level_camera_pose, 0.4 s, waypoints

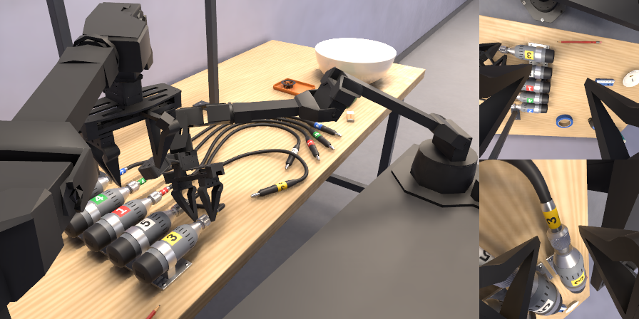R -79 558 683, 20 86 -47, 72 -46 -52, 49. L -147 329 510, -4 100 -2, -66 -4 -75, 66. Camera 613, 0 53 85, 100 0 0
R480639421520586453572454448049 L463582377496600498434496425066

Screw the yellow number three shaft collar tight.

R484626428520587455573456448049
